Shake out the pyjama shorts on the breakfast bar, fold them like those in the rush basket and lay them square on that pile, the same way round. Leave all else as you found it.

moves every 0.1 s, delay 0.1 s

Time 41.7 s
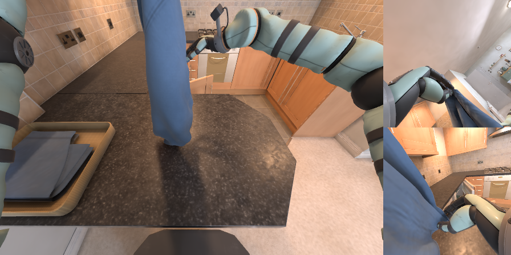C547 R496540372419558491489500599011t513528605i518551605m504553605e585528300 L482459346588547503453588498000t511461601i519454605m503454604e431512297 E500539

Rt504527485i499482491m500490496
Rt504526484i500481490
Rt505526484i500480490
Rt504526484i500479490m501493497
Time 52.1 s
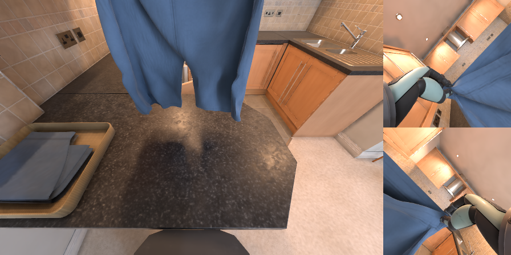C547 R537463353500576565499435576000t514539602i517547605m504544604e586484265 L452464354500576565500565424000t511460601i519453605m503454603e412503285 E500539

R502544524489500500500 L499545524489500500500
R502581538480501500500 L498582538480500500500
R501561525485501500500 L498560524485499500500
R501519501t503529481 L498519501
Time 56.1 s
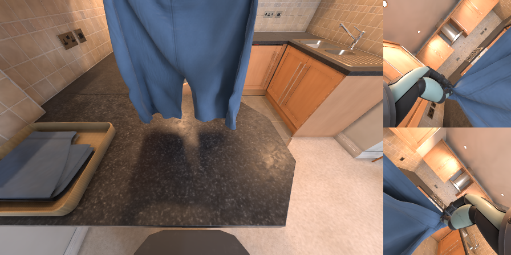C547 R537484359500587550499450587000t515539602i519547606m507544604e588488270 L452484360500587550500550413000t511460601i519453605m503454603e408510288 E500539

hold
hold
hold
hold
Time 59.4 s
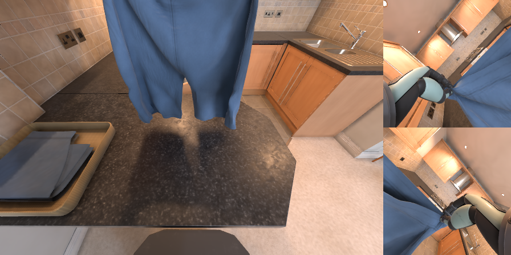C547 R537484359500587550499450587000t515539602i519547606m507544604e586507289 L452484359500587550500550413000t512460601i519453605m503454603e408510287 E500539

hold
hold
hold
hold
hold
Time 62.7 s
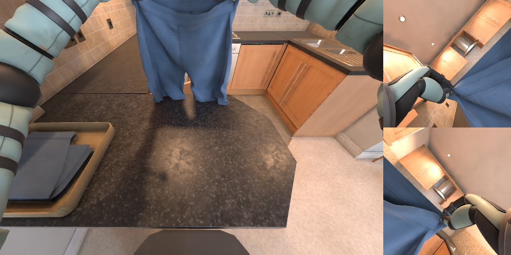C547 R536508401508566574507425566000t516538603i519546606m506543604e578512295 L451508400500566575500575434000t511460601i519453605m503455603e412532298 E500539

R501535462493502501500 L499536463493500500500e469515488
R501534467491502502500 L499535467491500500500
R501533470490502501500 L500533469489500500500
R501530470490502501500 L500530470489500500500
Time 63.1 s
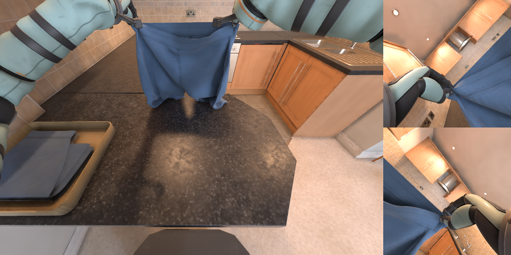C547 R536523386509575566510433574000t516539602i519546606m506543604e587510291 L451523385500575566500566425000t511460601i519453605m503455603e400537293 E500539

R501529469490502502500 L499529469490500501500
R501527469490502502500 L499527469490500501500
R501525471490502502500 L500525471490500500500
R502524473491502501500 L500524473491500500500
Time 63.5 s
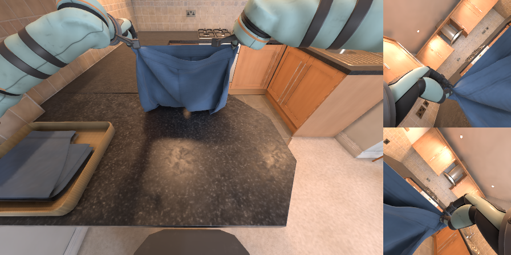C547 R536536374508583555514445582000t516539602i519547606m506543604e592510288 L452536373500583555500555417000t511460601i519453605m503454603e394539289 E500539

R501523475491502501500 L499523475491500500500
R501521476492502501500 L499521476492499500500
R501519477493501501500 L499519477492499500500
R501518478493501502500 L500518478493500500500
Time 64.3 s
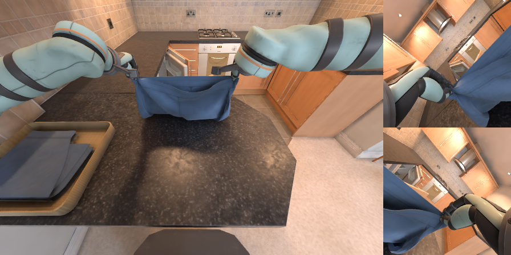C547 R536553355507593537518463591000t516539602i519547606m506543604e596510286 L451553354500593537500537407000t511460601i519453605m503454604e387540283 E500539

R501508488 L500508488
hold
R502500498499500500500
hold
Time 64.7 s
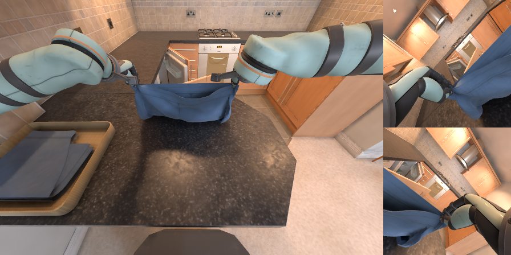C547 R536555352507594534519465592000t516539602i519547606m506543604e597510286 L452555352500594534500534406000t511460601i519453605m503454604e386540282 E500539

hold
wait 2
B499500500
B493500500
B480500500
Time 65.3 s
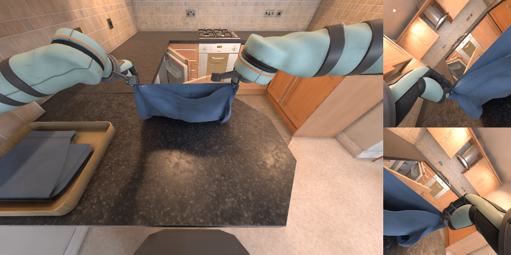C547 R536556352507594533519466592000t516539602i519547606m506543604e597510284 L452555352500594534500534406000t511460601i519453605m503454604e386540281 E500539

R501497495 B466500500
B455500500
B447500500
B442500500
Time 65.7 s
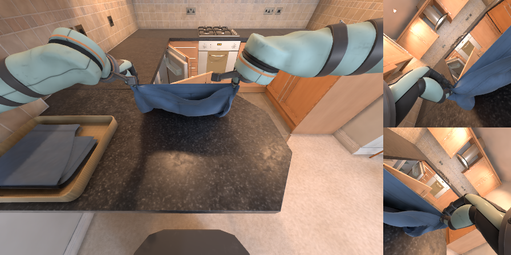C547 R536556351507594533519466592000t516539602i519547606m506543604e597509283 L452555350500594534500534406000t511460601i519453605m503454604e386539279 E500539

B440500500
B444500500
B451500501
B461500501
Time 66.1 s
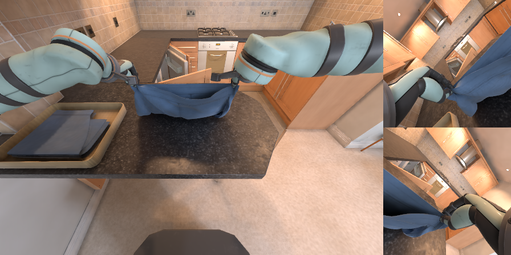C547 R536555353507594534519465592000t516539602i519547606m506543604e597510285 L452555352500594535500535406000t511460601i519453605m503454604e386540281 E500539

B473500500
B486500500
hold
hold
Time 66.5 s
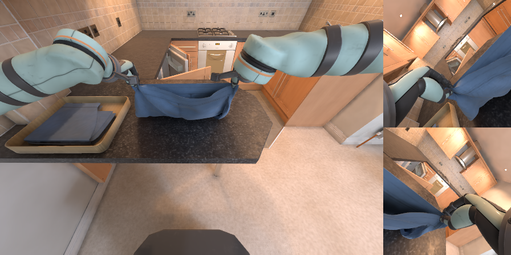C547 R536555353507594534519465592000t516539602i519547606m506543604e596511288 L452555353500594535500535406000t511460601i519453605m503454604e387541284 E500539

L499501501
hold
hold
hold
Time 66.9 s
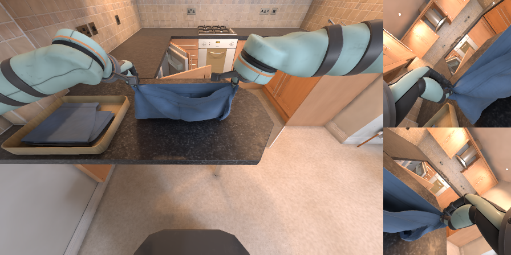C547 R536556352507594533519466592000t516539602i519547606m506543604e597510285 L451556351500594534500534406000t511460601i519453605m503454604e386540281 E500539

hold
hold
R500499500 L500498500
R500501498 L500500498
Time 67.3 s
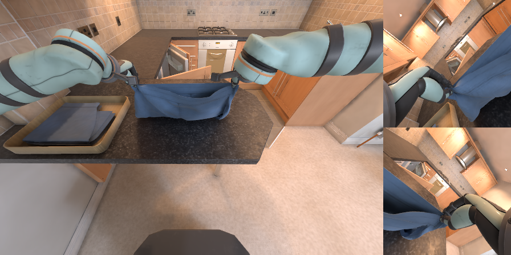C547 R536555352507594533519466592000t516539602i519547606m506543604e596510286 L451555352500594534500534406000t511460601i519453605m503454604e386540282 E500539

R501507495499500500500 L500507495499500500500
R501514493498501501500 L500514493
R501519492498501501500 L500519492499500500500
R500522492498501501500 L499522492498500500500
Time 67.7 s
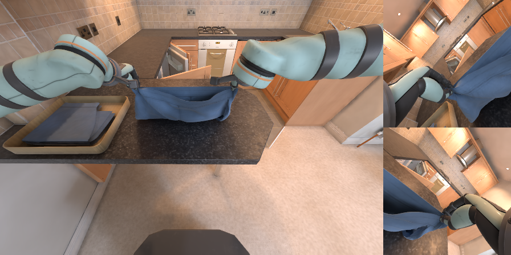C547 R536560351507595532520468592000t516539602i519547606m506543604e597512287 L452560350500594533500533406000t511460601i519453605m503454604e385542281 E500539

R500525492497501501500 L499525492
R500527491496501501500 L500527491498500500500
R500530490496502501500 L500530490497500500500
R500531489496502501500 L500533489497499500500
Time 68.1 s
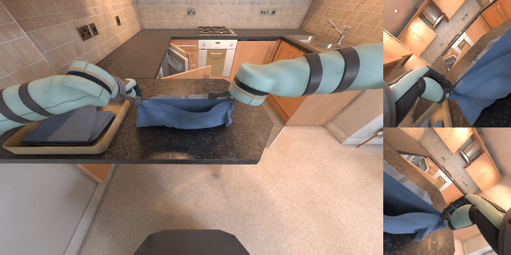C547 R536572348506596527522472594000t516539602i519547606m506543604e596516290 L451571347500595530500530405000t511460601i519453605m503454604e384547280 E500539

R500533489496502501500 L499534488497499500500
R501534489496501501500 L500533489497500500500
R501533489497501501500 L500533490
R500531490 L500532490499500500500
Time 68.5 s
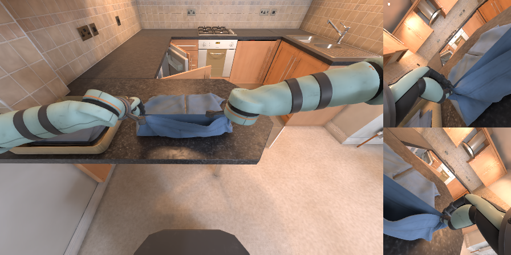C547 R536587343506598521524478594000t516539602i519547606m506543604e595523294 L451587343500596527500527404000t511460601i519453605m503454604e382555278 E500539

R501529491 L500530490
R501527492499500501500e493509507 L500527491
R500524492e487497506 L500523492
R500521493500500500500e482490506 L500521493
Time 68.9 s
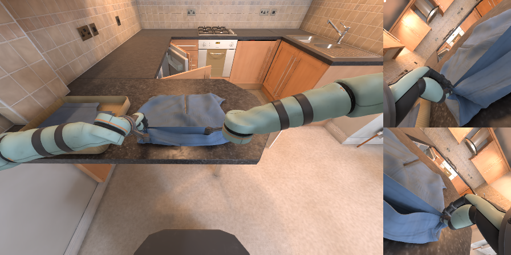C547 R536600340505598520525479595000t516539602i519547606m506543604e591526297 L451600339500597526500526403000t511460601i519453605m503454604e382562276 E500539

R501518494e480492506 L500519494
R501514495e482494505 L500515495
R501506497e489497503 L500507496
Re496500501
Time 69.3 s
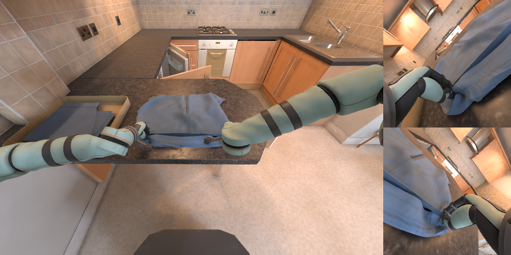C547 R536608338505598521525479594000t516539602i519547606m506543604e584522299 L451608338500597526500526403000t511460601i519453605m503454604e382566275 E500539

hold
hold
R501498500
hold
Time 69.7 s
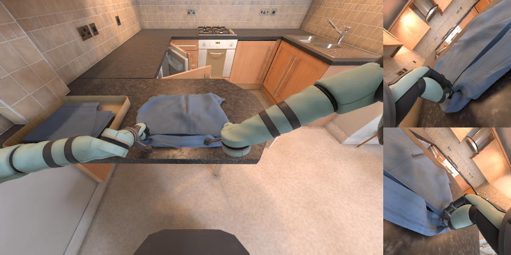C547 R535608338505598520525479595000t516539602i519547606m506543604e584522299 L451608337500597526500526403000t511460601i519453605m503454604e382566275 E500539

hold
R501491500 L500491500
R501480501 L500480502
R501473501501500500500 L501473502
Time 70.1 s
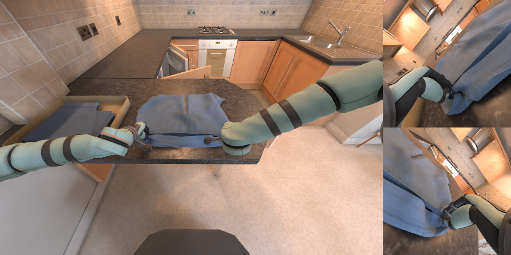C547 R535604338505598520525479595000t516539602i519547606m506543604e585519297 L451604338500597526500526403000t511460601i519453605m503454604e382564276 E500539

R501470501 L501470501
R501469502501500500500 L500468501e501479504
R501467502501500499500 L500467502
R501465502502500499500 L500465503
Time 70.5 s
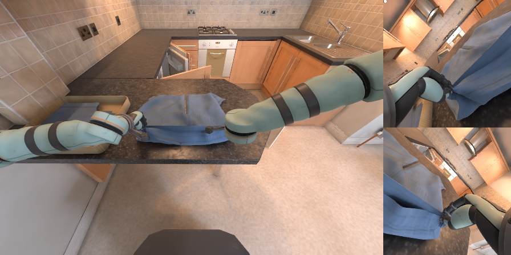C547 R536591340506597522525477594000t516539602i519547606m506543604e587512292 L451591339500597526500526403000t511460601i519453605m503454604e381555277 E500539

R501462502 L500462503
R501459502501501500500 L500458502
R501457502502501500500 L500456502
R501454502503500499500 L500453502501500500500
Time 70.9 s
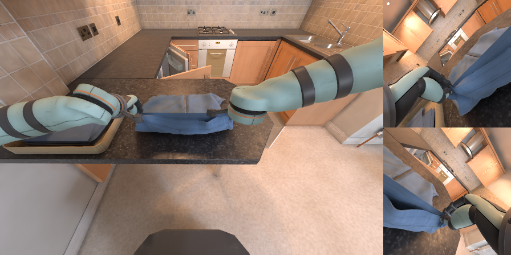C547 R536576341506597524525476594000t516539602i519547606m506543604e590506287 L451576340500597526500526403000t511460601i519453605m503454604e382548278 E500539

R501451502503499499500 L501451502502500500500
R501449501505498499500 L500449501504500500500
R501448501506498498500 L500447501506500500500
R501447501507498498500 L500446501507499500500
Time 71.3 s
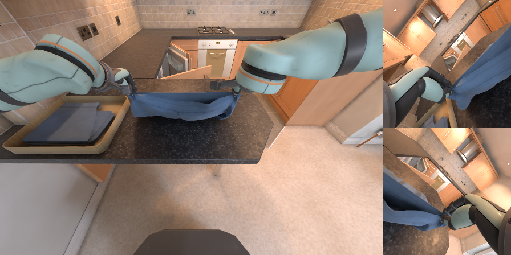C547 R536552342507595531522468592000t516539602i519547606m506543604e593496276 L451552342500595531500531405000t511460601i519453605m503454604e384536278 E500539

R500446500507497499500 L500445501508499501500
R501446500507497499500 L500445500508500501500
R502446501507497498500 L501446500507500500500
R501448500507498498500 L500448500507500500500
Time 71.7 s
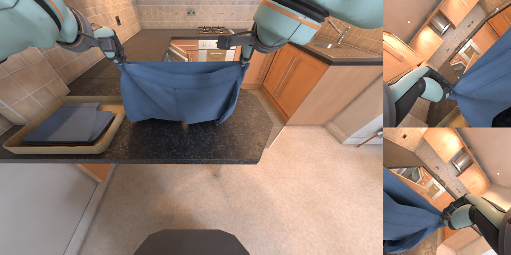C547 R536528344507591541517459589000t516539602i519547606m506543604e594491269 L451528343500591541500541409000t511460601i519453605m503454604e387527279 E500539

R501450499507498499500 L500450500507500500500
R501452499507498499500 L500453499507500500500
R501455498506497499500 L500455497506500500500
R501459495505497499500 L500458495505499500500
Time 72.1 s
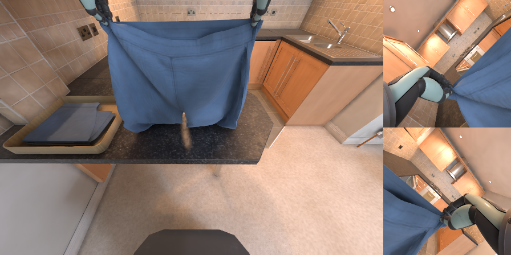C547 R536508344507587549513450586000t516539602i519547606m506543604e594488264 L451508343500587549500549413000t511460601i519453605m503454604e391520280 E500539

R501461492504498499500e500498496 L501461492504499500500
R501464489503498499500e501499497 L500464489504500500500
R501467488503497500500e502499496 L500467487503500500500
R501469486503498500500e502500498 L500469486503500500500
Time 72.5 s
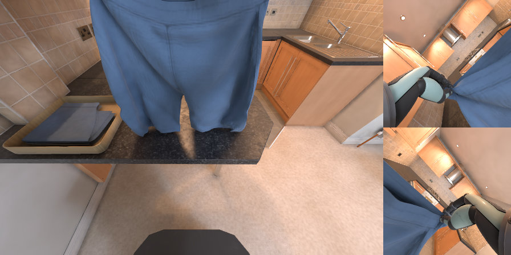C547 R536494341506585553510447584000t515539602i519547606m506543604e594487262 L451494340500585553500553415000t511460601i519453605m503454604e394515279 E500539

R501471486503498500500 L500471486503500500500
R501473486503498500500 L500473487503500500500
R501474487503498500500 L500474487
R500482490e499499500 L500482490502499500500
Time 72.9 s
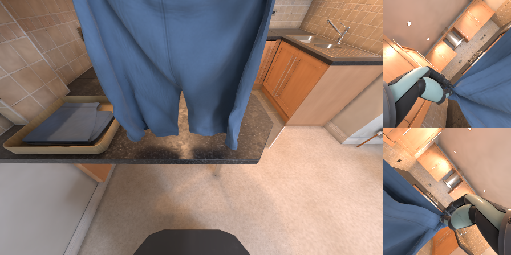C547 R536480335504582557507443582000t515539602i519547606m506543604e595485259 L451480335500583556500556417000t511460601i519453605m503454604e398507277 E500539

R500492495 L500492495
hold
hold
hold
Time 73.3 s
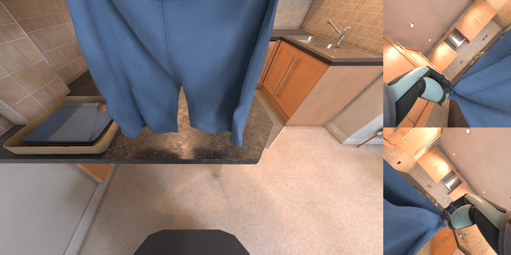C547 R536479334504582557507443582000t515539602i519547606m506543604e594485259 L451479334500582557501557418000t511460601i519453605m503454604e398506277 E500539

hold
hold
hold
hold
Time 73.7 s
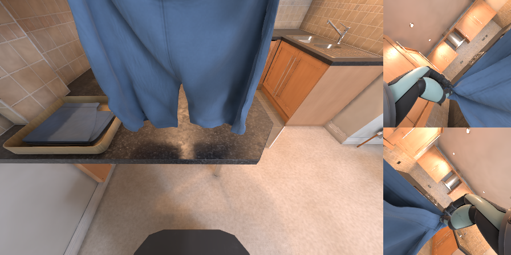C547 R536479334504582557507443582000t515539602i519547606m506543604e594485259 L451479334500582557501557418000t511460601i519453605m503454604e398506277 E500539

hold
hold
hold
hold
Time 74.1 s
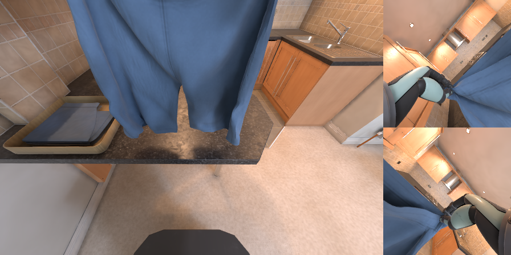C547 R536479334504582557507443582000t515539602i519547606m506543604e594485259 L451479334500582557501557418000t511460601i519453605m503454604e398506277 E500539

R501498498
hold
hold
hold
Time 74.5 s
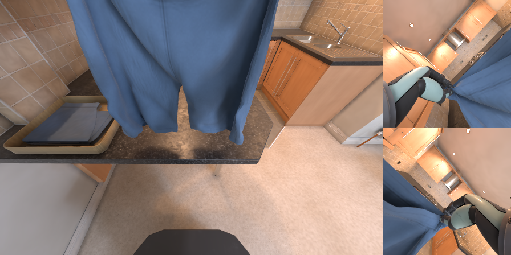C547 R536479334504582557507443582000t516539602i519547606m506543604e594485259 L451479334500582557501557418000t511460601i519453605m503454604e398506277 E500539

hold
hold
hold
hold
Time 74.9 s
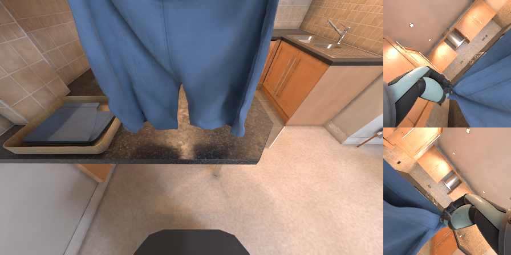C547 R536479334504582557507443582000t516539602i519547606m506543604e594485259 L451479334500582557501557418000t511460601i519453605m503454604e398506277 E500539

hold
hold
hold
hold
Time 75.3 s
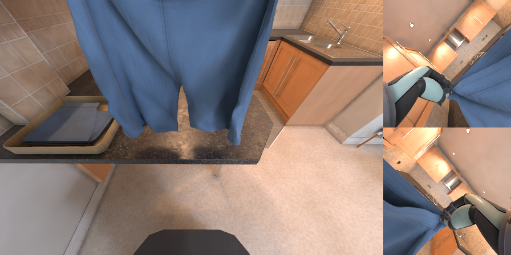C547 R536479334504582557507443582000t516539602i519547606m506543604e594485259 L451479334500582557501557418000t511460601i519453605m503454604e398506277 E500539

hold
hold
hold
hold
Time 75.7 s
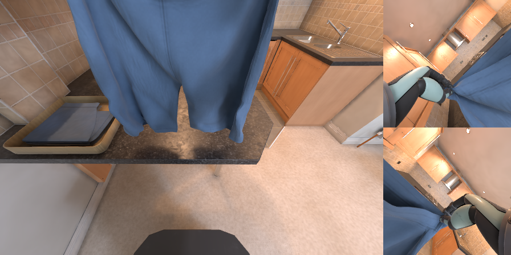C547 R536479334504582557507443582000t516539602i519547606m506543604e594485259 L451479334500582557501557418000t511460601i519453605m503454604e398506277 E500539

hold
hold
hold
hold
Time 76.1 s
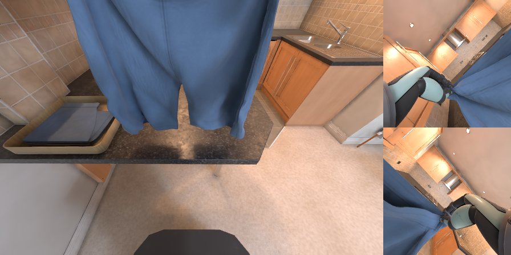C547 R536479334504582557507443582000t516539602i519547606m506543604e594485259 L451479334500582557501557418000t511460601i519453605m503454604e398506277 E500539

hold
hold
hold
hold
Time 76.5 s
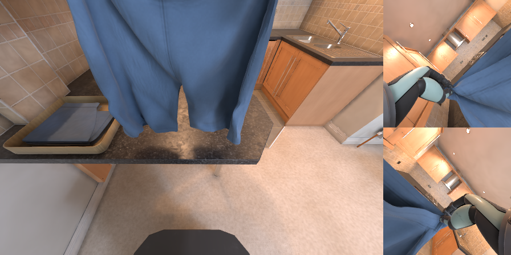C547 R536479334504582557507443582000t516539602i519547606m506543604e594485259 L451479334500582557501557418000t511460601i519453605m503454604e398506277 E500539

hold
hold
hold
hold
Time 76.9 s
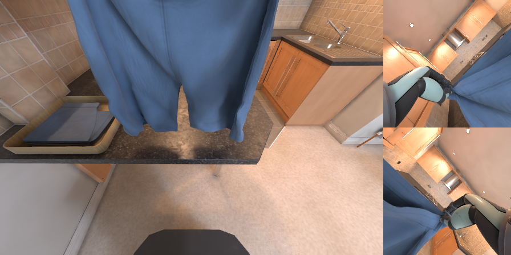C547 R536479334504582557507443582000t516539602i519547606m506543604e594485259 L451479334500582557501557418000t511460601i519453605m503454604e398506277 E500539

hold
hold
hold
hold
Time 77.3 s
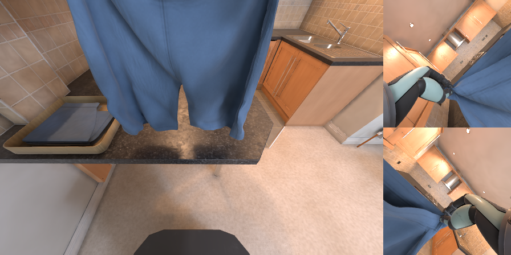C547 R536479334504582557507443582000t516539602i519547606m506543604e594485259 L451479334500582557501557418000t511460601i519453605m503454604e398506277 E500539

hold
hold
hold
hold
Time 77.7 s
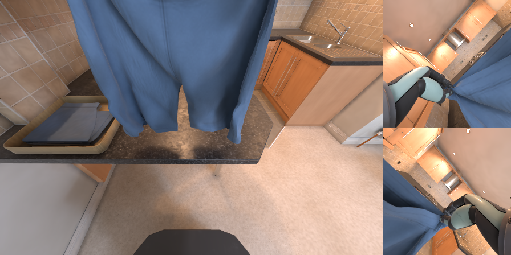C547 R536479334504582557507443582000t516539602i519547606m506543604e594485259 L451479334500582557501557418000t511460601i519453605m503454604e398506277 E500539

hold
hold
hold
hold
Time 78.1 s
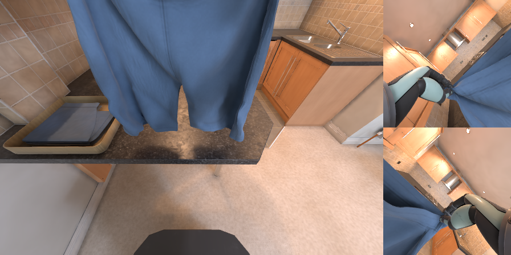C547 R536479334504582557507443582000t516539602i519547606m506543604e594485259 L451479334500582557501557418000t511460601i519453605m503454604e398506277 E500539

hold
hold
hold
hold
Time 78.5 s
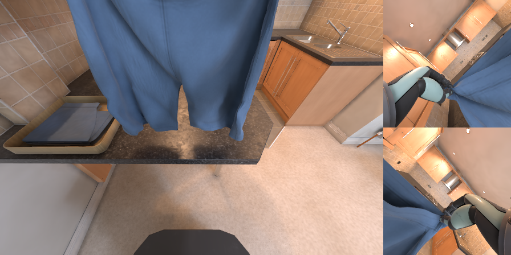C547 R536479334504582557507443582000t516539602i519547606m506543604e594485259 L451479334500582557501557418000t511460601i519453605m503454604e398506277 E500539

hold
hold
hold
hold
hold
